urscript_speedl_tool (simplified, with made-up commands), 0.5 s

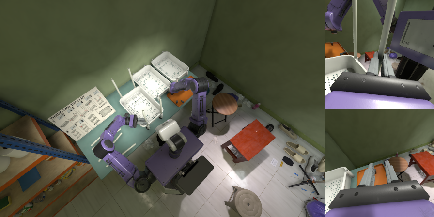R 243 1078 776, 81 34 48, 51 0 -86, 31. L -157 1061 403, 100 0 -3, -3 0 -100, 13. Base. Camera 1259, -2 90 44, 100 2 0

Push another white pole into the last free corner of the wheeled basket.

right: speedl(in_tool([0.000, 0.000, 0.000, 0.00, 0.00, 0.00]), a=5)
right: rq_move(170)
left: speedl(in_tool([-0.047, 0.000, 0.007, 0.00, 0.00, 0.00]), a=5)
left: rq_move(255)
set_base([0.000, 0.000, 0.000])
